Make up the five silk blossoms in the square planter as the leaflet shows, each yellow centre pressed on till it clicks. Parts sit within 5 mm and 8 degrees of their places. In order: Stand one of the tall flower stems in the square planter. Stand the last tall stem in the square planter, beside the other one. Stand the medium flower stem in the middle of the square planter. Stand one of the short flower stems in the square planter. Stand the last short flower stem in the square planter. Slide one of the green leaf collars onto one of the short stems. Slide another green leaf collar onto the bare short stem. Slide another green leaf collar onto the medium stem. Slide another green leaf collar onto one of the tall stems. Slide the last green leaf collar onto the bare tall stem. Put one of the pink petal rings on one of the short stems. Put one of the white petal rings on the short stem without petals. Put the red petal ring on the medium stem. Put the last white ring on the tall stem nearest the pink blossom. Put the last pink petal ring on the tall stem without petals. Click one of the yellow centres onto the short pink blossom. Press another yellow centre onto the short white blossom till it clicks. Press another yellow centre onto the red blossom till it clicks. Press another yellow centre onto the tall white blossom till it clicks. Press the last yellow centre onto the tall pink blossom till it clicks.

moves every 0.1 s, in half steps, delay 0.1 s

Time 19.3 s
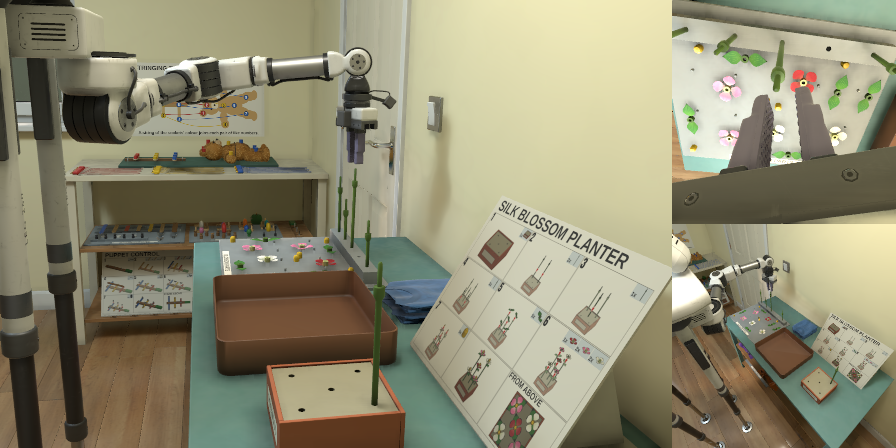C513 R511554637500600500552500415019e422506631

hold
R504508503498500501500
R505518504
R503528505496500502500
R503534505
R503534505498500501500
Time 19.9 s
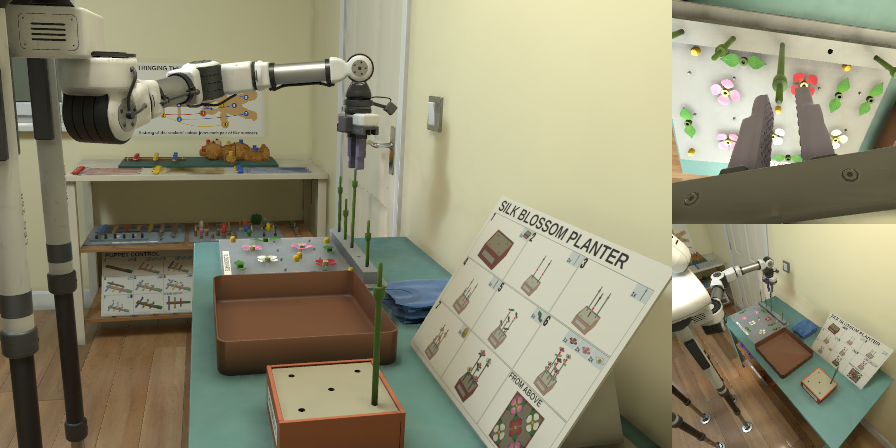C513 R512558638499600498552499415019e423508631

R501530502
R500520500
R500512500500500500480
R500506500
R500504500
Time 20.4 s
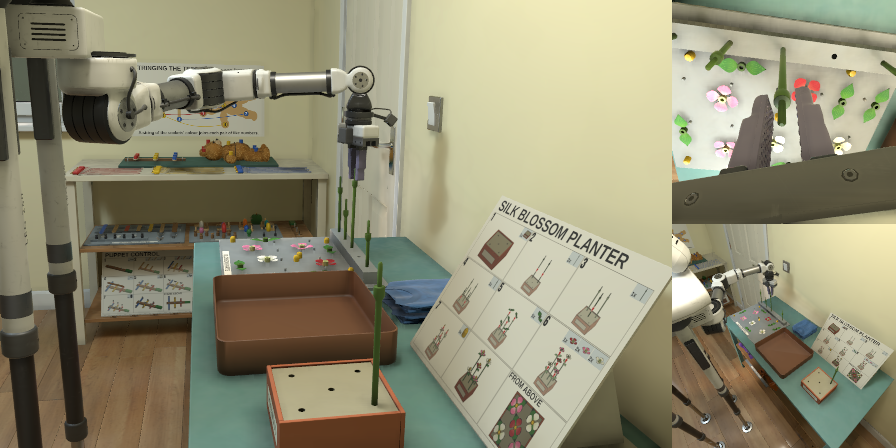C513 R512564639499600498552499415019e423511631

hold
hold
hold
R502500499
hold
hold
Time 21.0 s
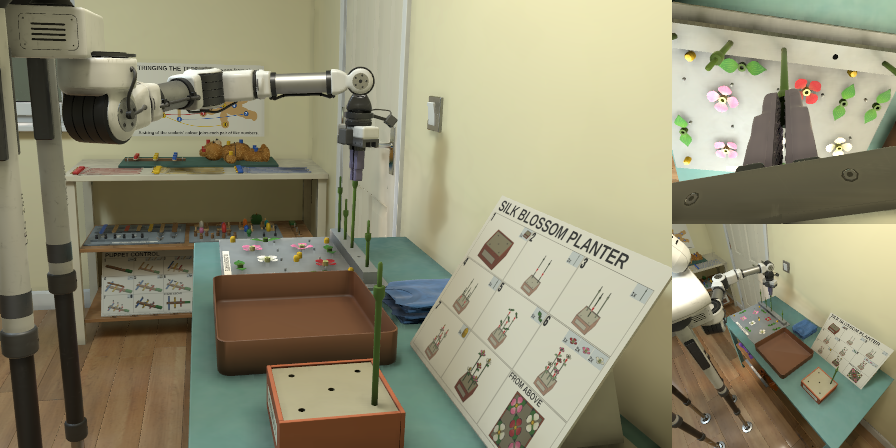C513 R512564639499600498552499415005e423511631

hold
R500492500
R500484500
R500474500
R502464499
R502460499
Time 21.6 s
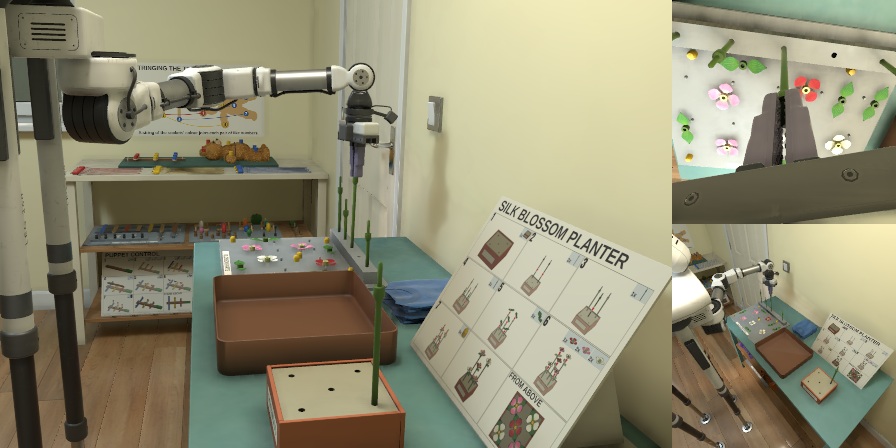C513 R512561639499600498552499415005e423510631

R500460500
R499468503
R501478502
R500490500
hold
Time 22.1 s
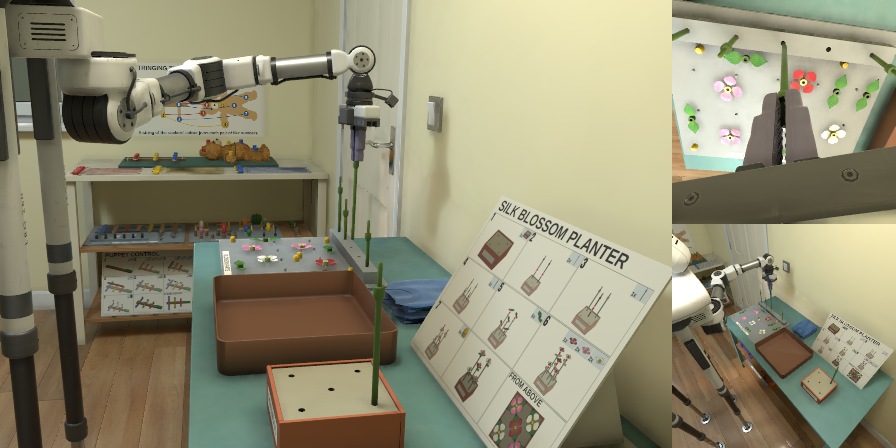C513 R512552639499600498552498415005e424505630

hold
hold
hold
R499498480
R496494457500502500500
R495488430500504500500
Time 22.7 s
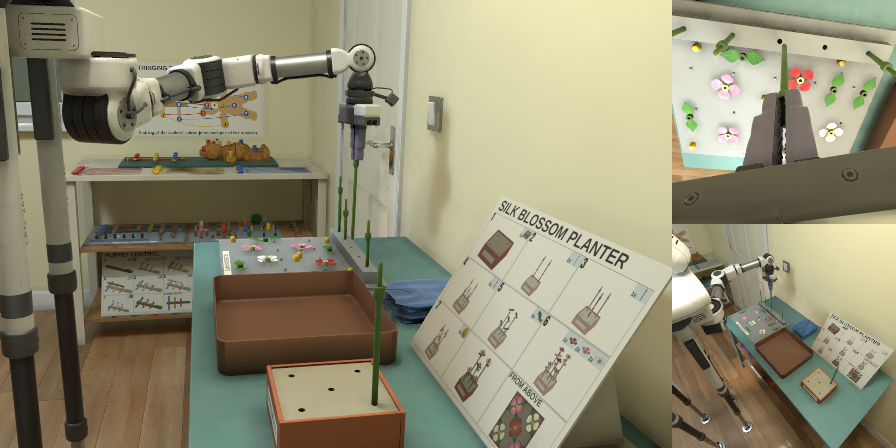C513 R512552636499600498552499415005e424505630

R495486408500506500500
R496488394500506500500
R496490389500506500500
R497490386500508500500
R497490386497508499500
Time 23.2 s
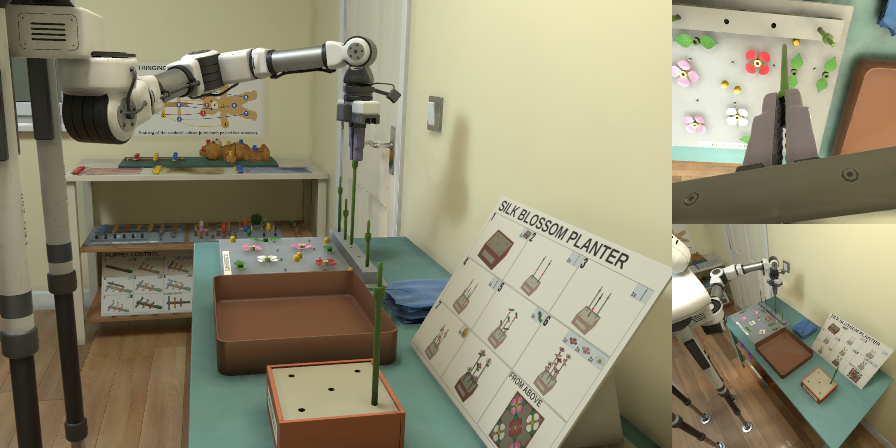C513 R511548610499600499547500412005e424502630

R497492386497506499500
R497492386500506500500
R499494386500506500500
R500494387500506500500
R500494387500508500500
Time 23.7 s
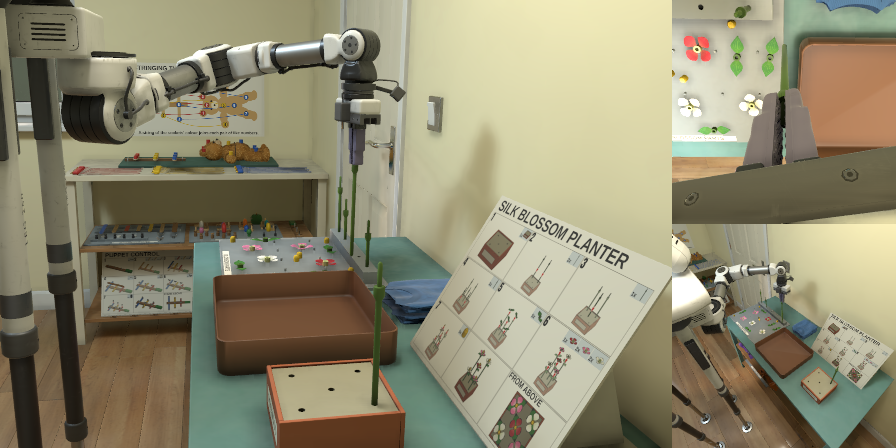C513 R510546579500600499542499409005e432499626

R499496386500508500500
R499496386500506500500
R500496387500506500500e556482455
R500498387497506499500e556484451
R500498387497508499500
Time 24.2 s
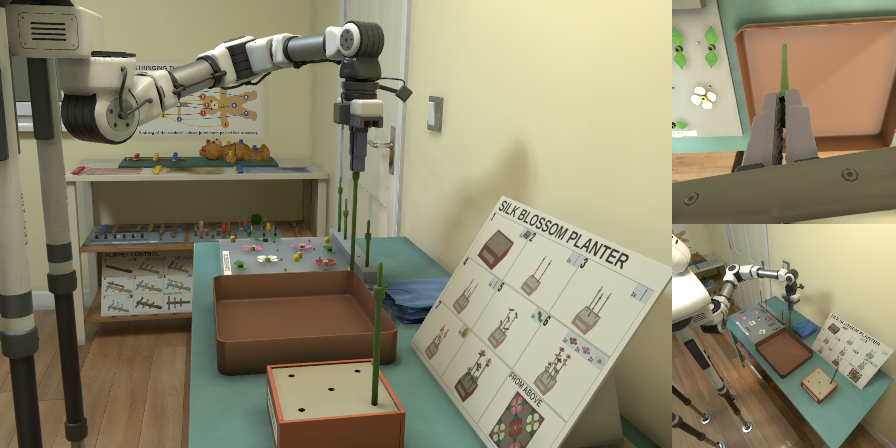C513 R510545548500600500536500407005e447495615

R501500389500508500500
R502500386500506500500
R502500386500506500500
R500500387499506498500
R500502387499506498500
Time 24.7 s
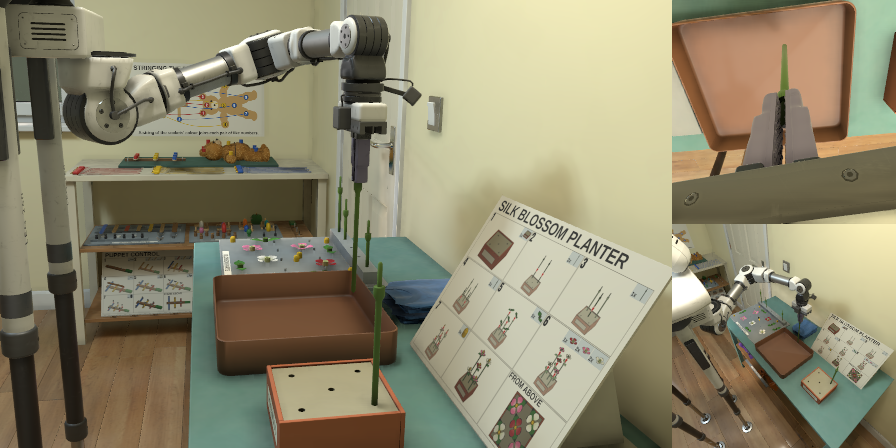C513 R510545518499600500530500405005e463492597

R502502386500508500500
R502504386500508500500
R502506386499506498500
R501506389499506498500
R501506389499506498500
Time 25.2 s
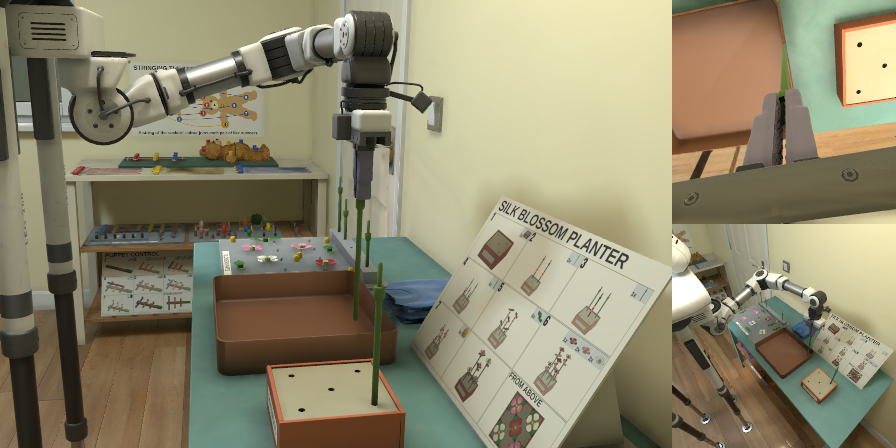C513 R510546487500600500524500403005e475492573

R502510395501506497500
R502512404500506500500
R501510429
R501508454
R501504477499500498500
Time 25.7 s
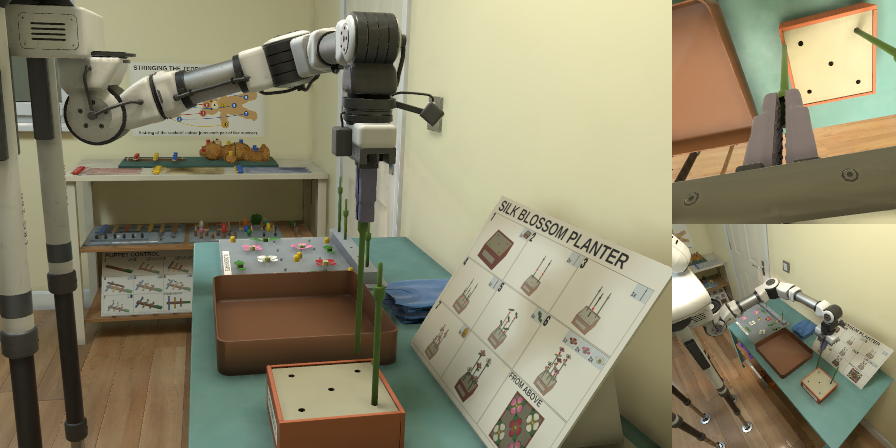C513 R510549463500600501520501402005e480495548

hold
hold
R500500500
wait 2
R497504490
R497510481
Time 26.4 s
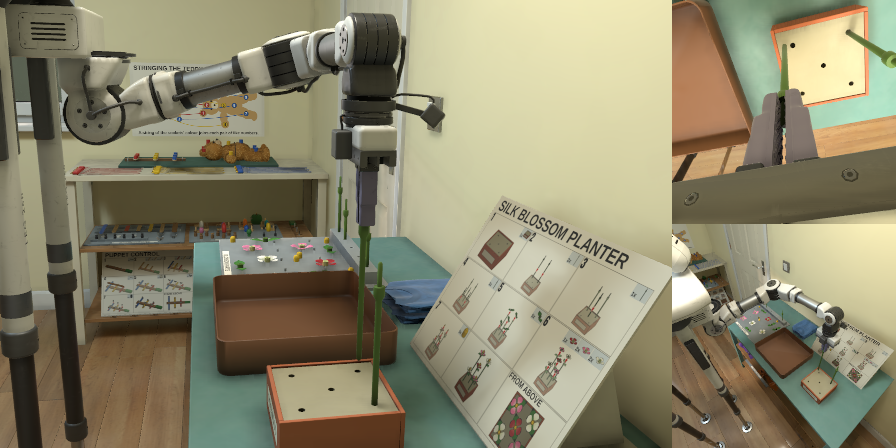C513 R510549460500600501520501402005e480495545

R498510483
R499508489
R499506494
R499508498
R500512500
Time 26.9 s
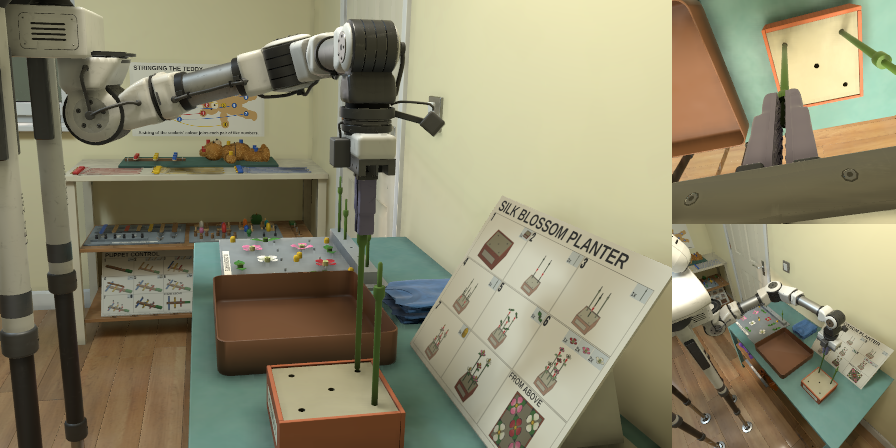C513 R510551457500600501520501402005e480497542

R500516500
R500512500
hold
hold
hold
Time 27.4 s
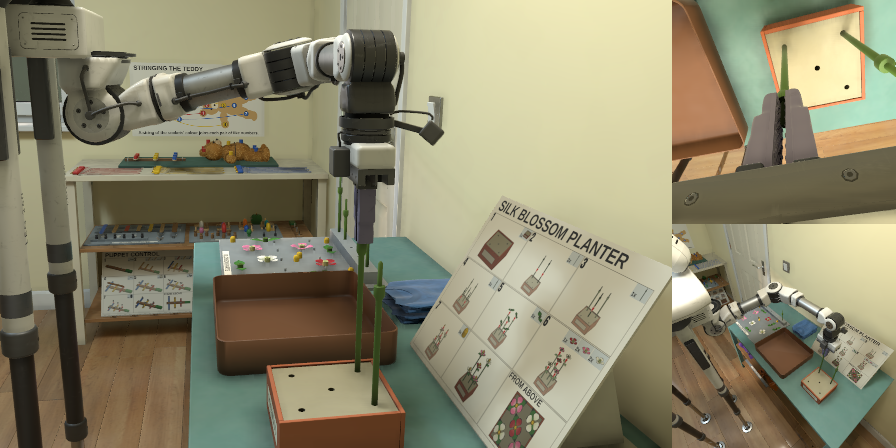C513 R510554457500600501520501402005e481498542

R500508500
R500516500
R500522500
R500526500
R500526500
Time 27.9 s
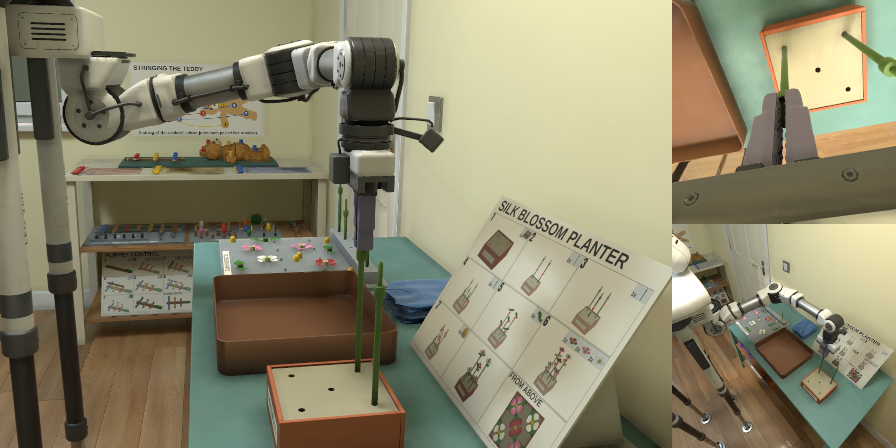C513 R510557457500600501520501402005e481499542

R500522500500500500515
R500516500
R500510500
hold
hold
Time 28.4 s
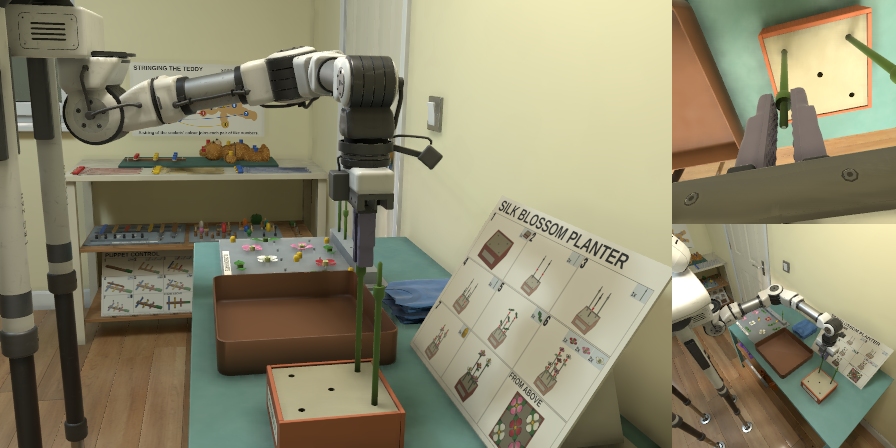C513 R510562457500600501520501402020e482502542

hold
hold
R500484500
R501464502
R499456507
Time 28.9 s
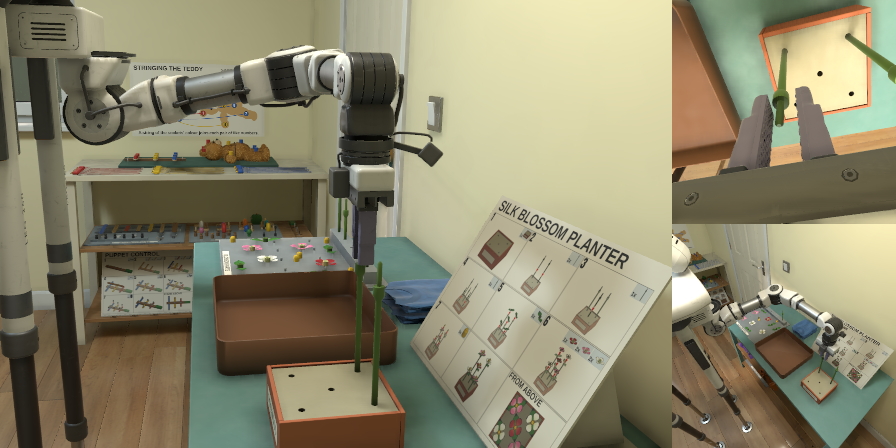C513 R510560457500600501520501402020e482501542

R499460519500498500500
R499470546500494500500
R499480575500490500500
R496488597500488500500
R495492607500488500500
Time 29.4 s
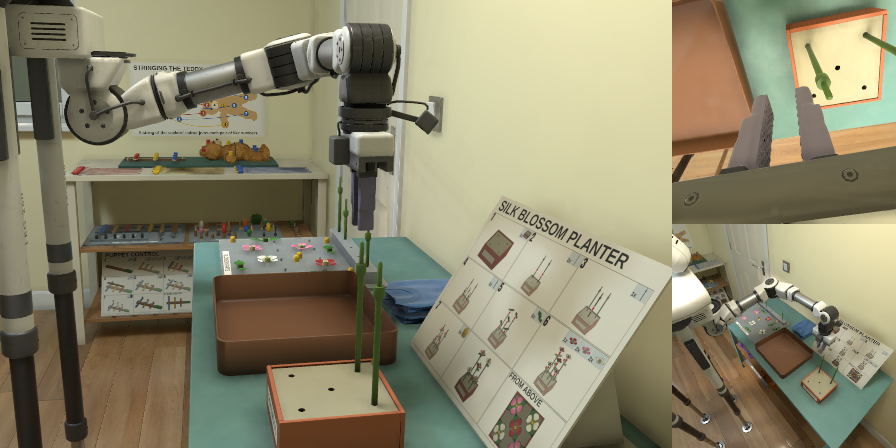C513 R509551469501600501525500403020e480496552

R496496610500488500500e474484602
R496498613501486502500
R496498613501486502500
R496498613501488502500
R496500613501488502500
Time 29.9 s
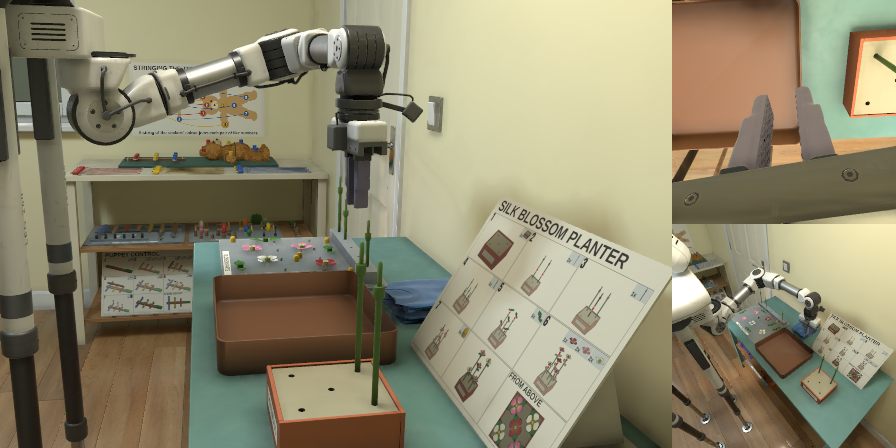C513 R508550499501600500536500407020e473493579

R495502611500486500500
R496504610500486500500
R497504612501488502500
R497504612501488502500
R495504611500486500500
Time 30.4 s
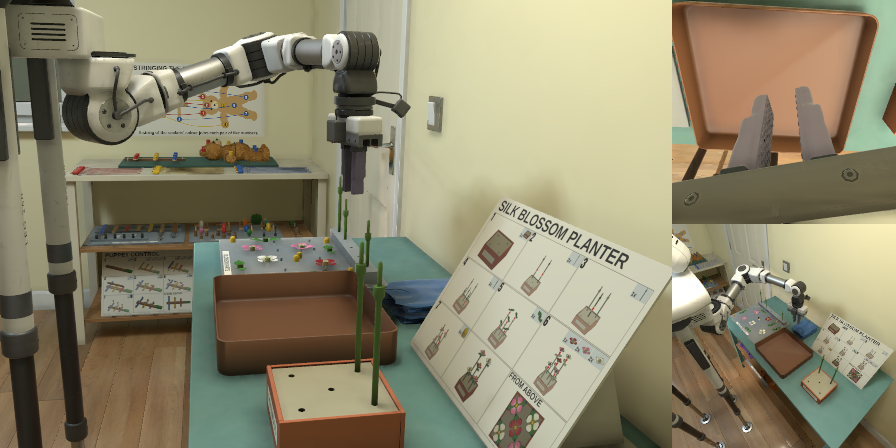C513 R507551530500600500547500412020e459493603

R496504613500486500500
R496504613501488502500
R497504612501488502500
R497506612502486499500
R496506613502486499500
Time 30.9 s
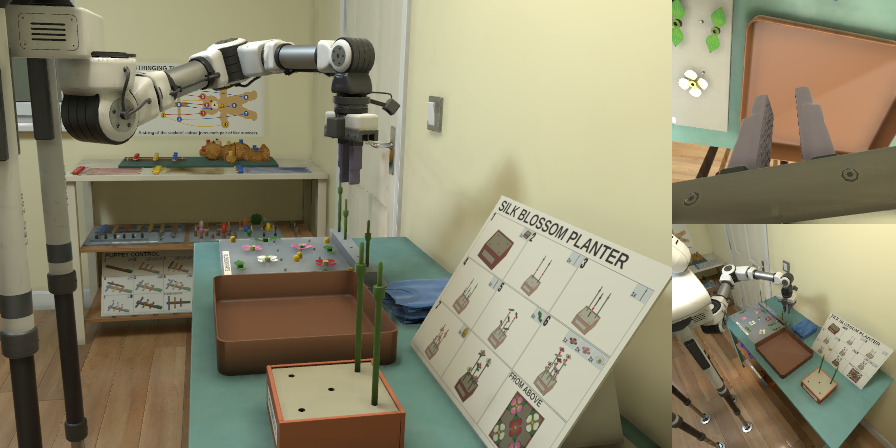C513 R506552560500600500558500418020e441496619

R495506611500488500500
R496508610500488500500
R497508612501486502500
R497508612501486502500
R496508610502486499500
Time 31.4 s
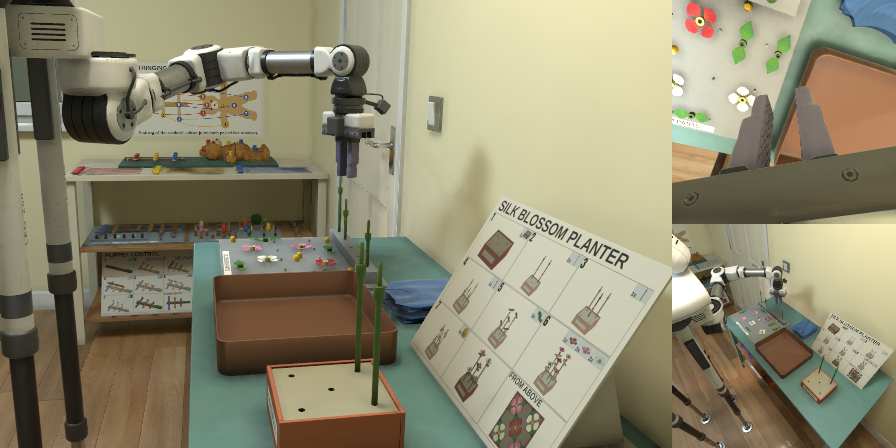C513 R506554591500600500568500426020e425499628

R495510611502488499500
R496510613500488500500
R497510612500486500500
R496510610502486499500
R496512610502488499500
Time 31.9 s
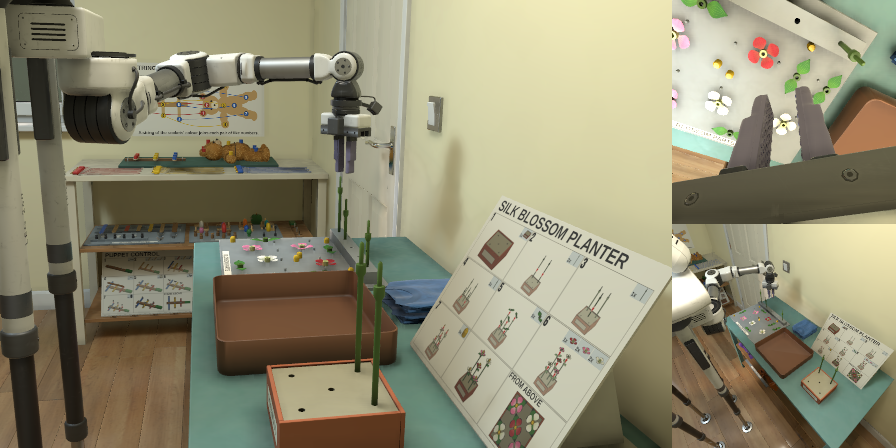C513 R505557621500600499576499435020e416503632

R497512612500488500500
R497514612500486500500
R496514610502486499500
R498516609503488501500
R498516609503488501500
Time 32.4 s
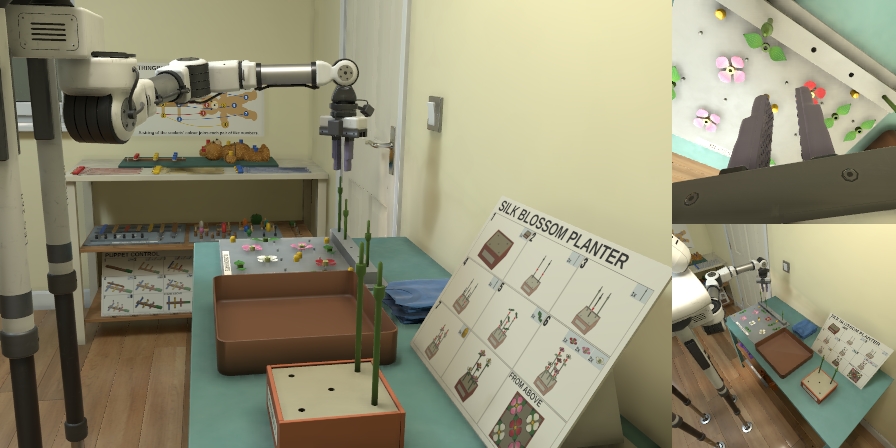C513 R504560651500600499583499445020e415506633

R499518602502488499500
R500520590502490499500
R500516570502494499500
R503510544
R502506521
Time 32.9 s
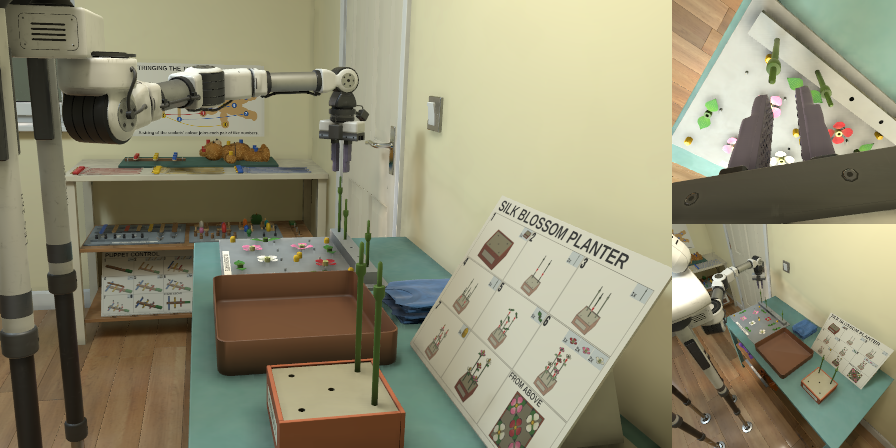C513 R503565675500600499588500452020e423510631

R503502510
hold
hold
hold
R500508500
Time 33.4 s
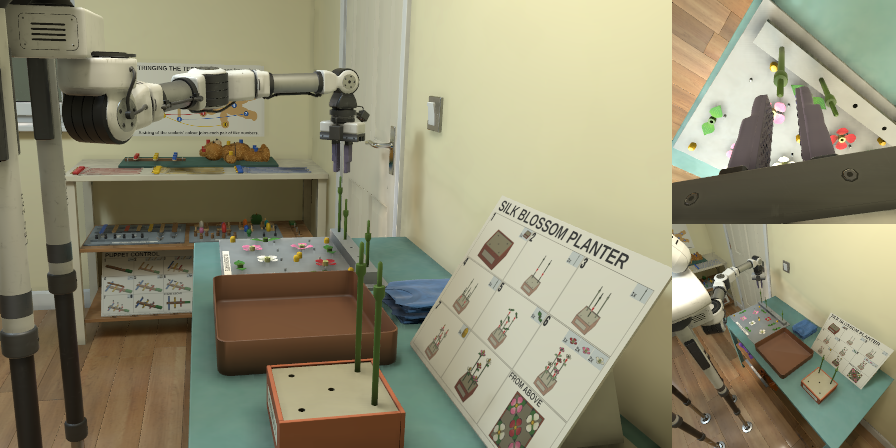C513 R503566676500600500588500452020e426511631

R499516503498500501500
R499526503
R501532502498500501500
R500532500
R502528499
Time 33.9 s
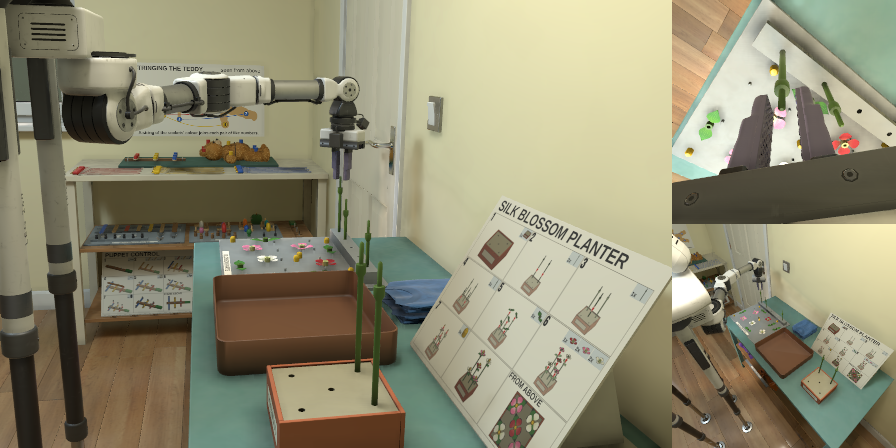C513 R503572677500600499588500452020e427514630

R501520502
R500512500500500500480
R500506500
R500504500
hold
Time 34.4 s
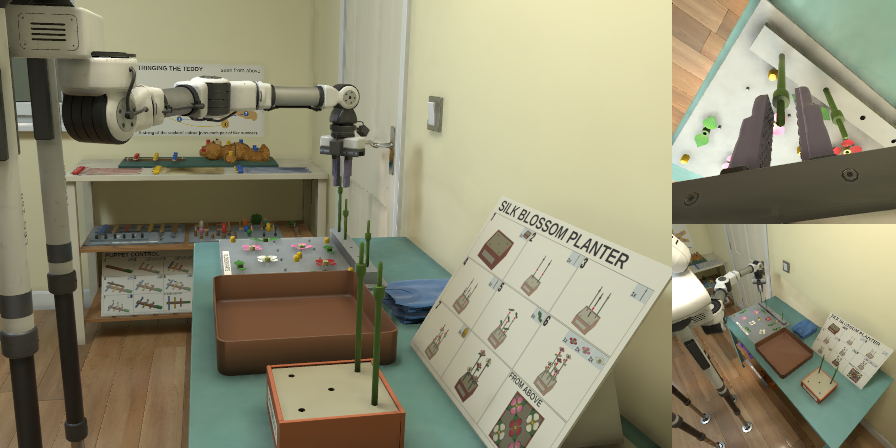C513 R504576677500600499588500452011e427516631

hold
hold
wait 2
R500494500
R500486500
R500472500
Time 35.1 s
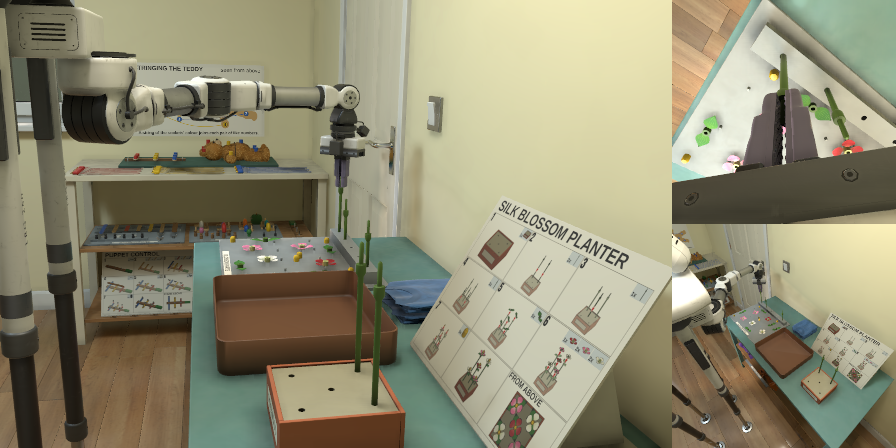C513 R503575677499600499588500452005e427516630

R502464499
R502458499
R501458502
R500468500
R500480500
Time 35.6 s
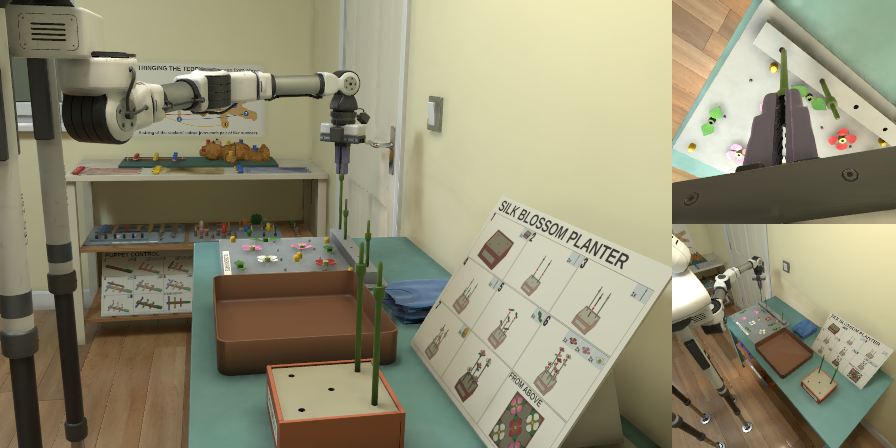C513 R504566677500600499588500452005e427511630

R500490500
hold
hold
R493498483
R485494463500504500500
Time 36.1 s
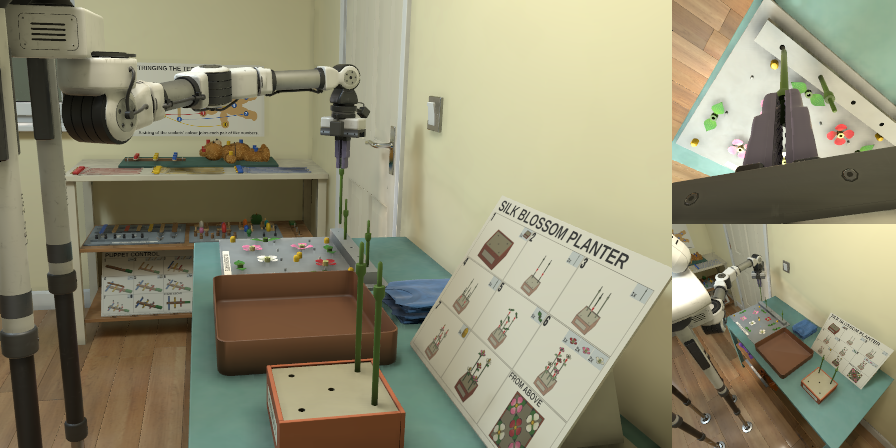C513 R504563677500600499588500452005e428510630

R476488436498508501500
R472486415498510501500
R475486400498512501500
R479488394498512501500
R481488390498512501500
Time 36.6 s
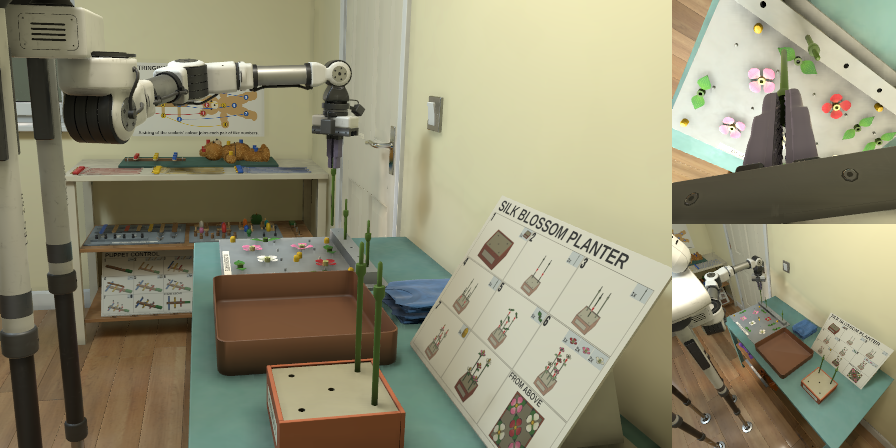C513 R498560659499600499584500446005e412507634

R485488388498512501500
R487490389498512501500
R490490390498512501500
R492490389497512499500
R494492388497512499500
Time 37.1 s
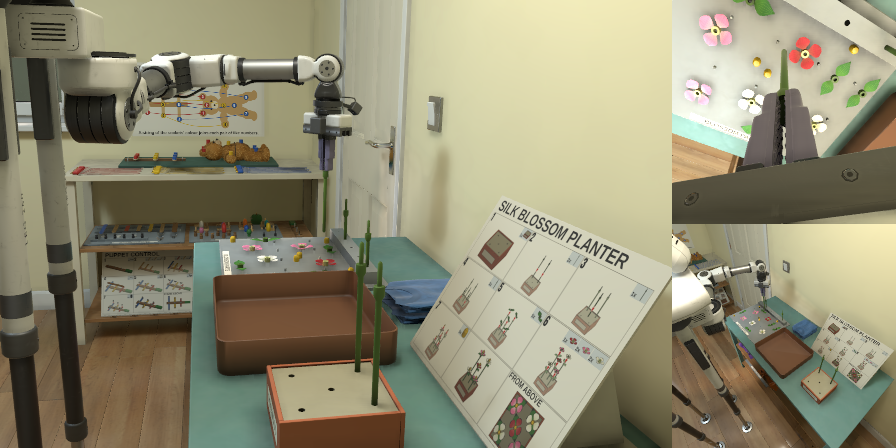C513 R494557629499600500577500437005e404503635

R495492387498512501500
R498492388500512500500e525480492
R498492388500512500500
R498492388498512501500
R501494389498512501500
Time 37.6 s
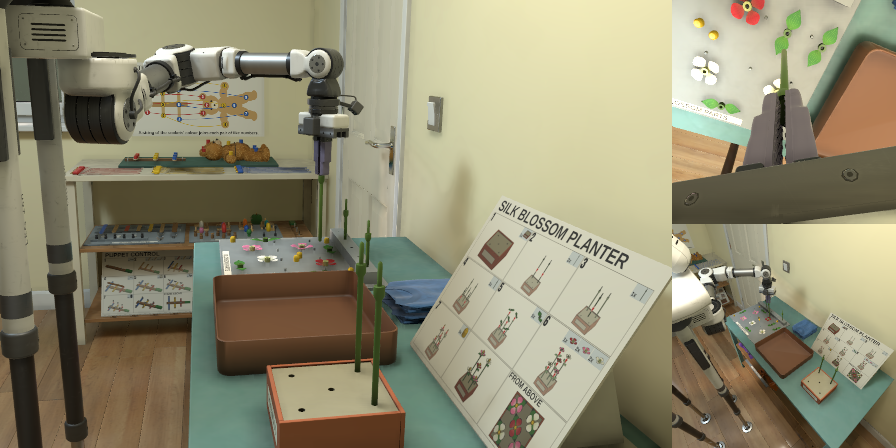C513 R492555599499600500570500428005e409499633

R501496389498514501500
R501496389500514500500
R502496391500512500500
R504496390497512499500
R504496390497512499500
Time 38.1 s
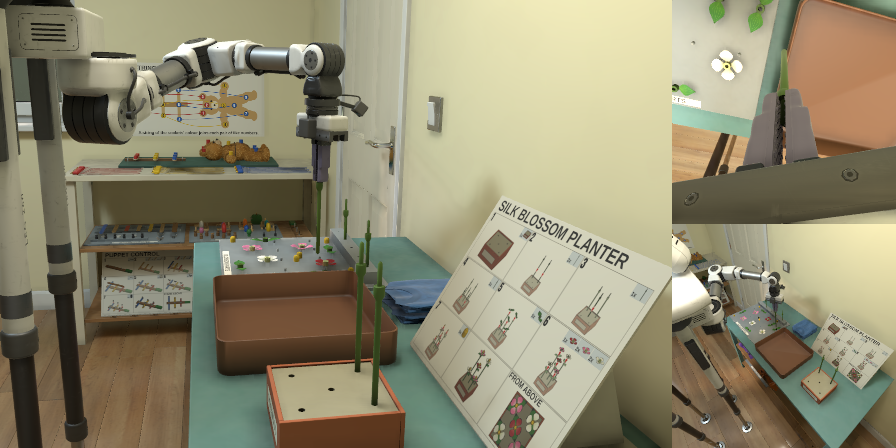C513 R492554569499600500561501421005e424495628

R504496390500512500500
R505498389500512500500
R505498389500512500500
R505498389498512501500
R506500391497512499500
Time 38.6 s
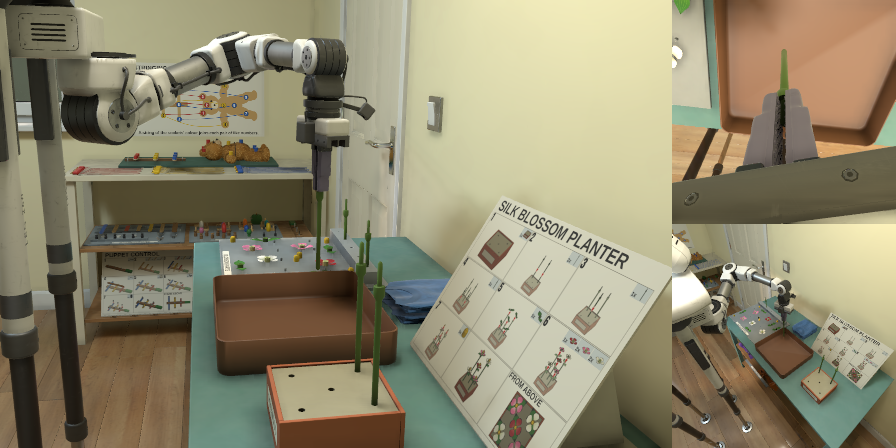C513 R493553539499600500551501414005e445492615

R508502390499512498500
R508502390500512500500e567488417
R508500390500512500500
R509502392499512498500
R511504391499512498500
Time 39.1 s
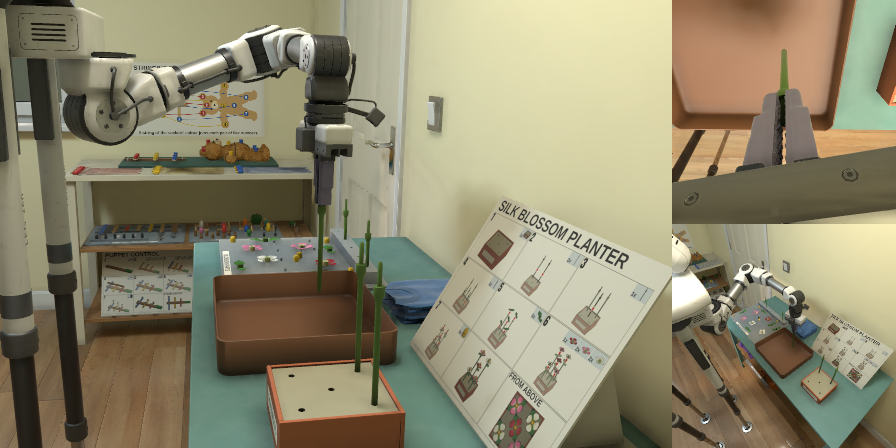C513 R495553509498600500541501409005e464490594

R511504391498512501500
R510506389498512501500
R511508391499512498500
R512508392499512498500
R513510392499512498500
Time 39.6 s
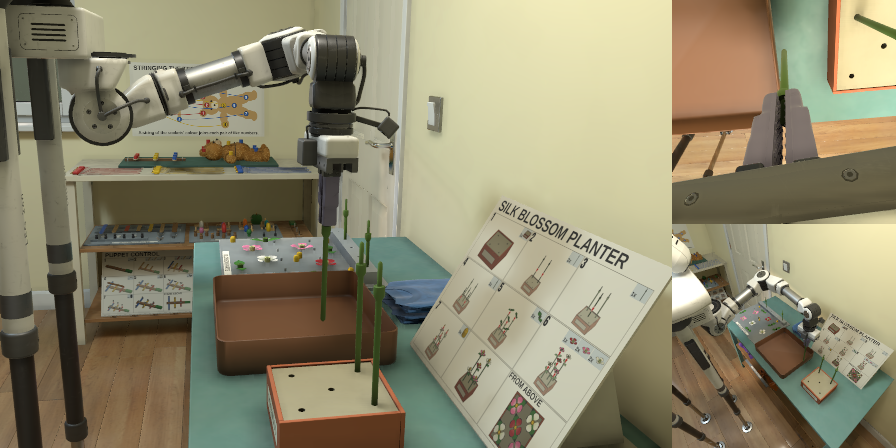C513 R498555480498600500531501405005e477493567

R514514393499512498500
R515516400499512498500
R515516411497510499500
R512514433
R509510457
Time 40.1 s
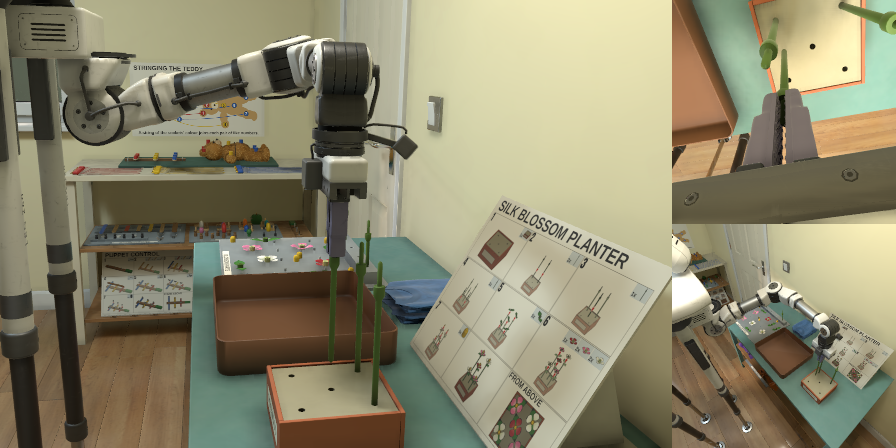C513 R501558452498600500521500402005e480498539

R505506479
R503502494500500500500
R502500499
hold
hold
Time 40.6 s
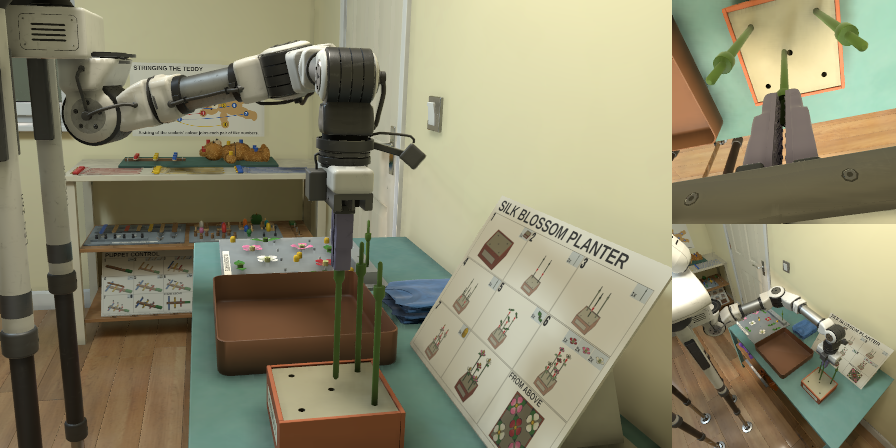C513 R502560446498600500520500402005e480500533

R497504495
R492510489
R492512489
R496508493
R499506498
R500508500
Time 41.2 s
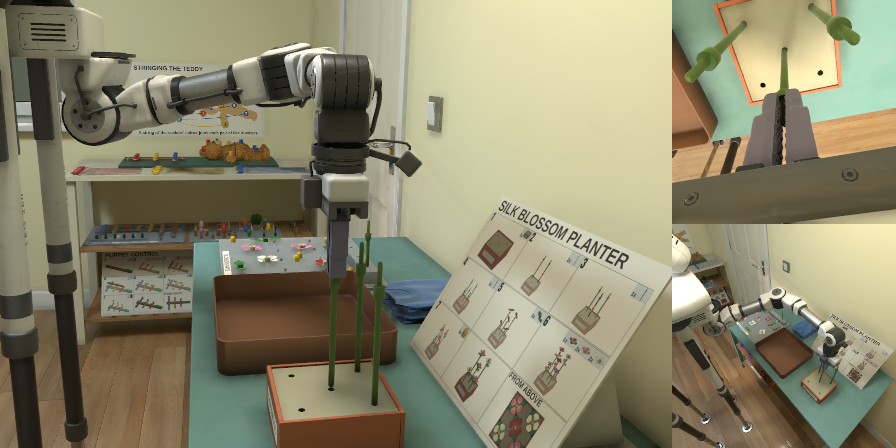C513 R501562444498600500520500402005e480501531

R500514500
R500516500
R500512500
hold
hold
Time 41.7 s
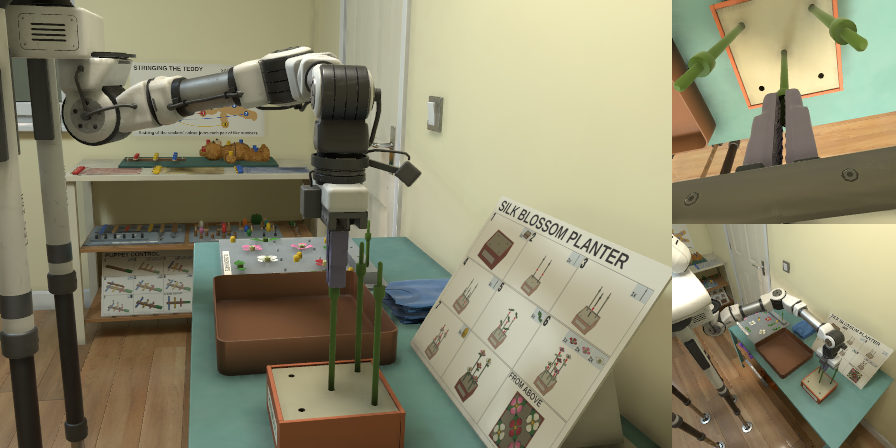C513 R501565444498600500520500402005e480502531

hold
R500506500
R500514500
R500524500
R500528500
R500526500
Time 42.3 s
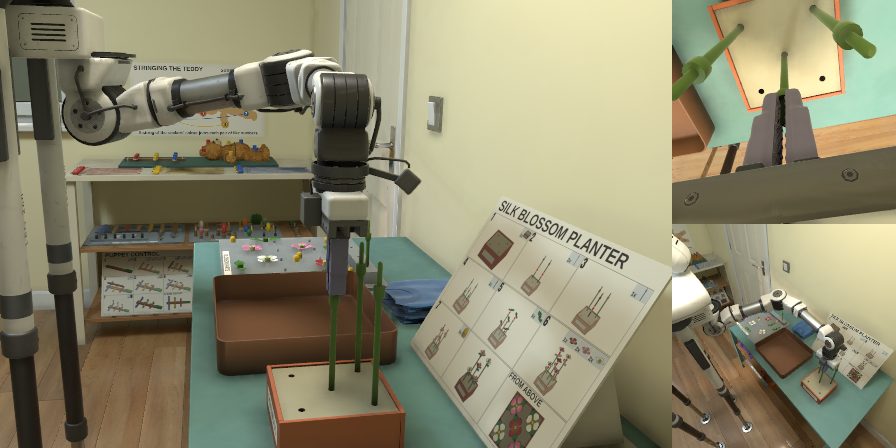C513 R501568444498600500520500402005e481504531

R500522500500500500515
R500516500
R500508500
R500506500
hold
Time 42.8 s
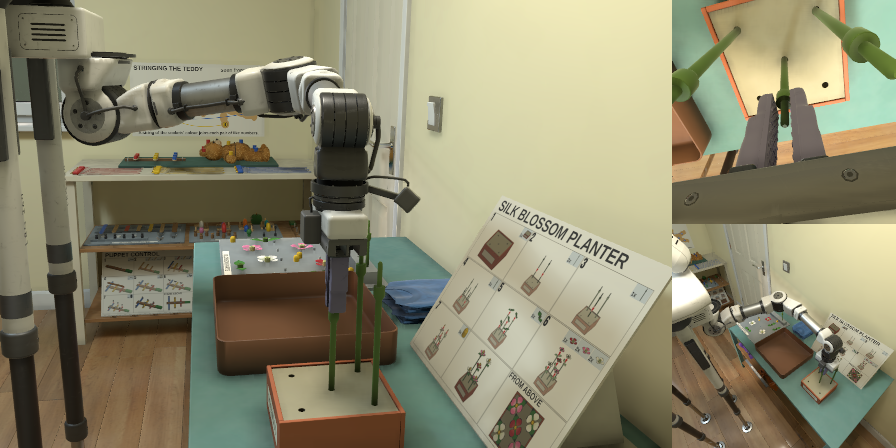C513 R501573444498600500520500402019e481506531

hold
hold
hold
hold
hold
